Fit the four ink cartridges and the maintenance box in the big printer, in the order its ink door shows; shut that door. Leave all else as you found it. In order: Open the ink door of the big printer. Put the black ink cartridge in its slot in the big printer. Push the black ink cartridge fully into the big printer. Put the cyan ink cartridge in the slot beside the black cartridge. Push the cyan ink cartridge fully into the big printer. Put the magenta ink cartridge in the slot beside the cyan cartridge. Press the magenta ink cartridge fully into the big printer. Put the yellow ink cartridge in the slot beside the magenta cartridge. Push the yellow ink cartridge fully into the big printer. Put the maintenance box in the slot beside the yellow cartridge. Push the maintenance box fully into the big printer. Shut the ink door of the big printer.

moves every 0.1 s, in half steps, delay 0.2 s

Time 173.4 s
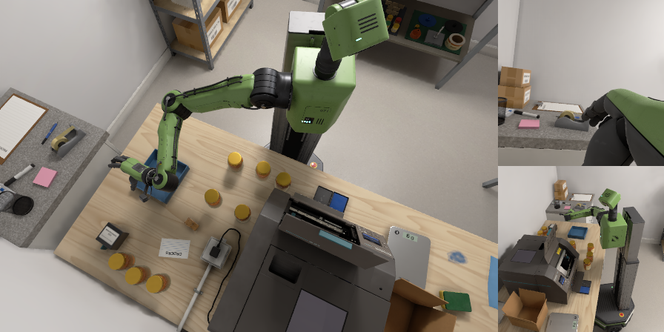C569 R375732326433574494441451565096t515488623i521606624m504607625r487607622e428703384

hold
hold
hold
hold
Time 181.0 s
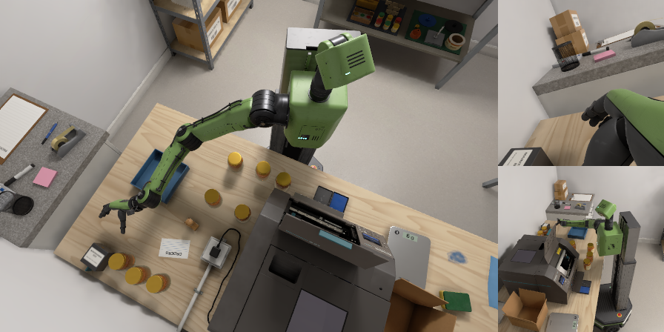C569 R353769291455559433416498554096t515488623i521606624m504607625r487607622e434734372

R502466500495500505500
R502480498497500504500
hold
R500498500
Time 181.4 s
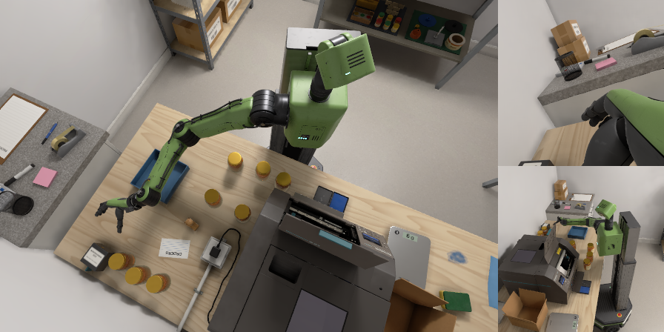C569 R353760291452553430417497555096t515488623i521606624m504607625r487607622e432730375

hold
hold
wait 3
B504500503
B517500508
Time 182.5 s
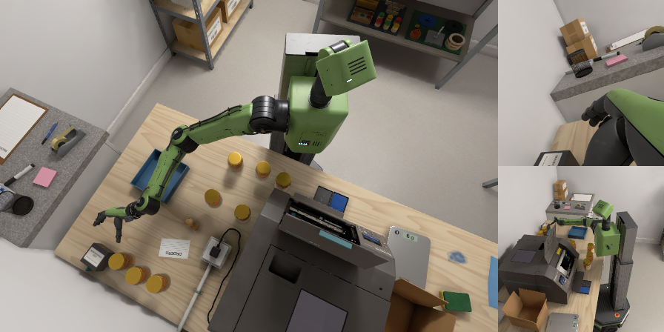C569 R356760277454553429415497553096t515488623i521606624m504607625r487607622e431730366

hold
R500494510498500500500
hold
hold
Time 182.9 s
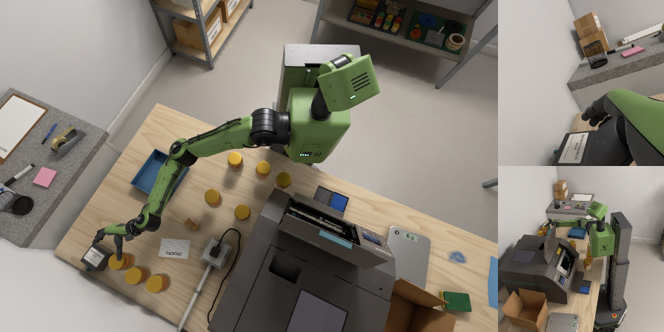C569 R358759266455553428414497551096t515488623i521606624m504607625r487607622e432730354

hold
hold
hold
hold
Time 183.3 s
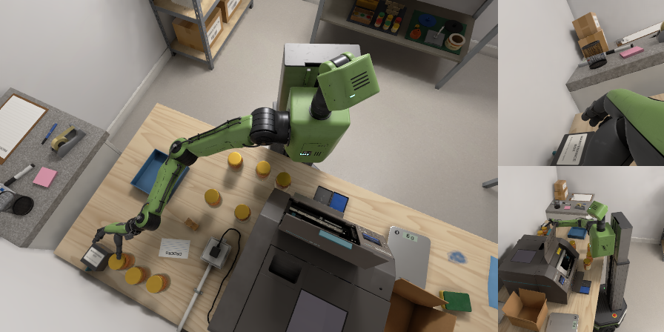C569 R358760266455553428414497551096t515488623i521606624m504607625r487607622e432730354

hold
hold
hold
hold
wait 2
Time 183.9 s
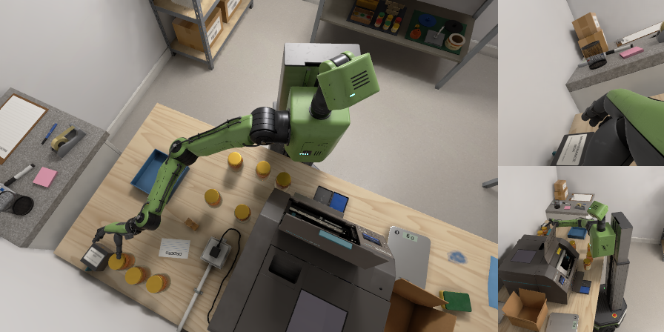C569 R358760266455553428414497551096t515488623i521606624m504607625r487607622e432730354

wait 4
R485478505504506503500
R466452509507512505500
R452432517509516506500
R448424526511520506500
R446418538514522503500
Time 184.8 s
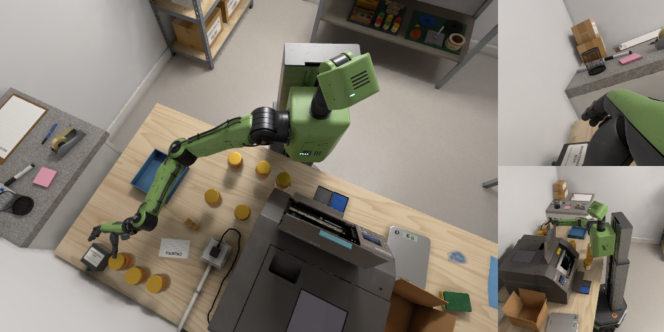C569 R353753267450554432417493556096t515488623i521606624m504607625r487607622e431727351

R448416547512524500500
R453420554513524496500
R460426559512524492500
R468436559510522490500
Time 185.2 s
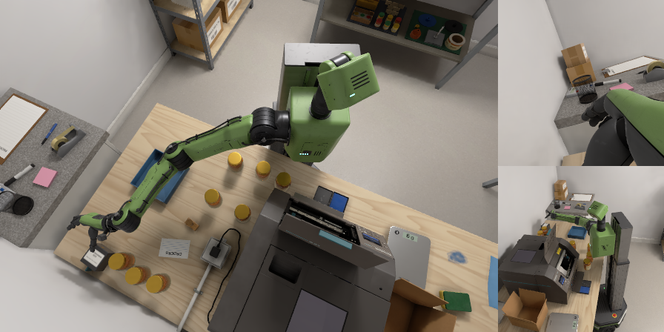C569 R342738275440558445426487566096t515488623i521606624m504607625r487607622e429722346

R475450556508518489500
R482462548506514491500
R488472538506510491500
R496486522503506495500
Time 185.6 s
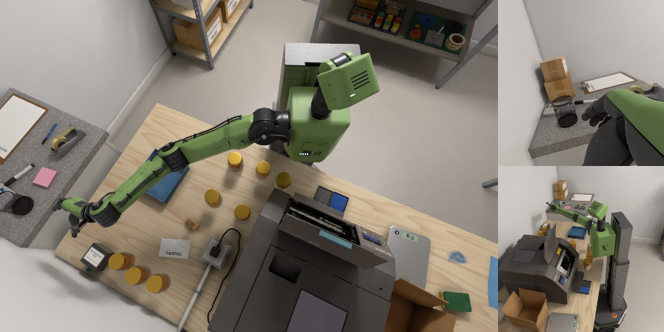C569 R333724289437567461438486577096t515488623i521606624m504607625r487607622e427713342

hold
hold
R500498500
hold
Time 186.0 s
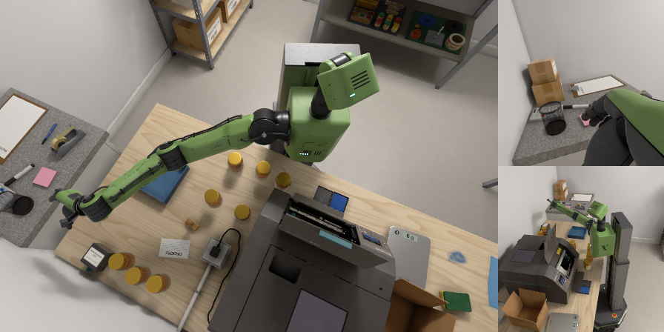C569 R333721293438570464440487579096t515488623i521606624m504607625r487607622e427712342

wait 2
R502504500
R502514500e500514500
R500528500e500530500
R500542500e500542500
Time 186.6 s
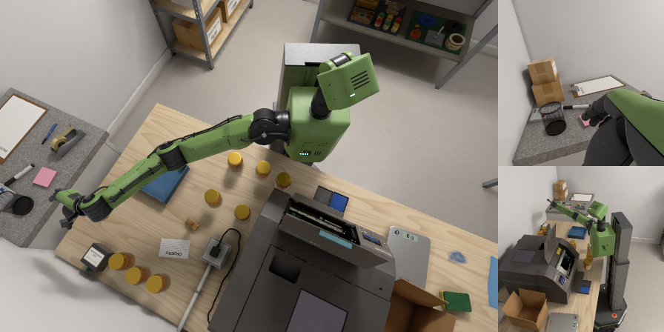C569 R333722293438570465440487579096t515488623i521606624m504607625r487607622e427713342

R500550500e500546500
R502554500e500548500
R502550500e500546500
R502544500e500544500
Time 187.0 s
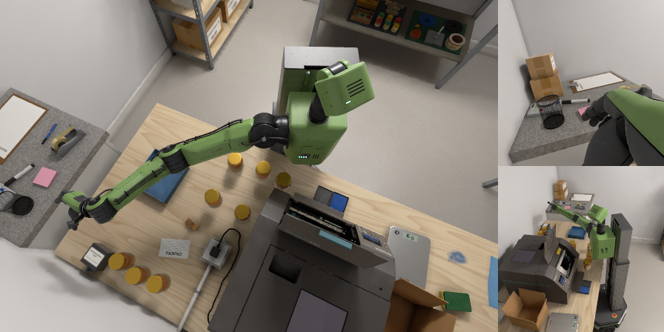C569 R332730293438570465440487579096t515488623i521606624m504607625r487607622e427720342

R500542500e500544500
R500544500e500544500
R502544500e500544500
R502544500e500544500
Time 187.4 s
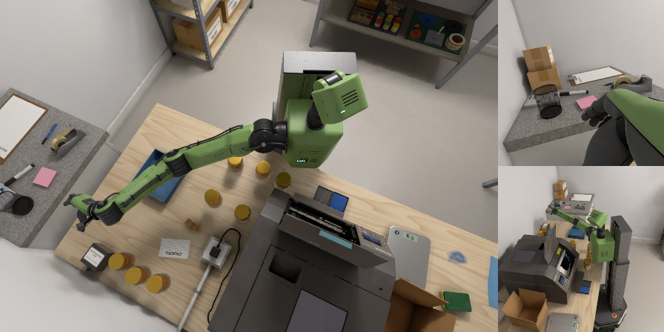C569 R332742293438570465440487579096t515488623i521606624m504607625r487607622e427732342

R502536500e500542500
R500524502e498532500
hold
R502500500
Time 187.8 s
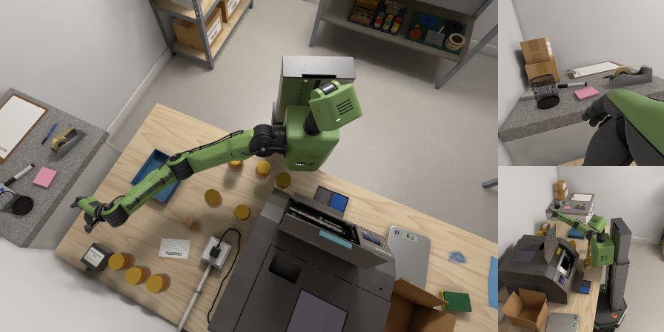C569 R333751293438570465440487579096t515488623i521606624m504607625r487607622e427741342

hold
hold
hold
hold
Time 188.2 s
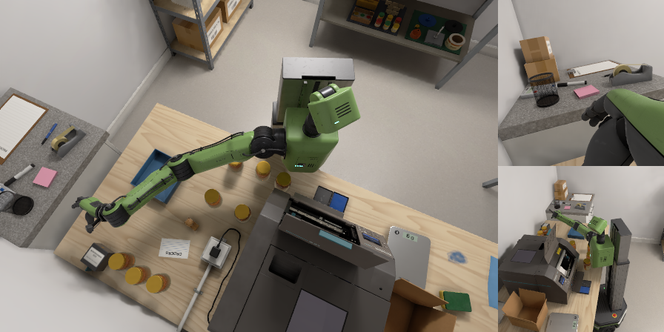C569 R333751293438570465440487579096t515488623i521606624m504607625r487607622e427742342

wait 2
R500500500
R504504493500498500500
R516510473501492496500
R528518452503486495500
R535524438504482493500
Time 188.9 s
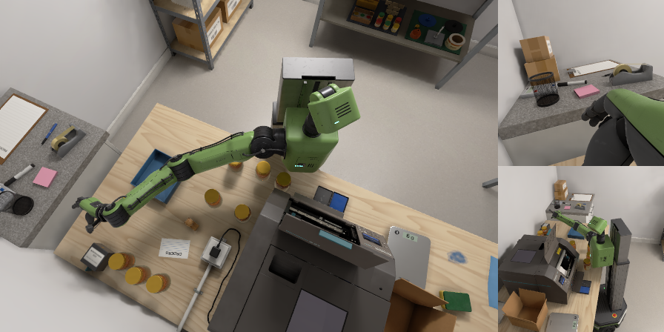C569 R333752292439570464439487578096t515488623i521606624m504607625r487607622e428742341

R536528432502480490500
R532532433502478488500
R519536443505480487500
R502540460503482484500
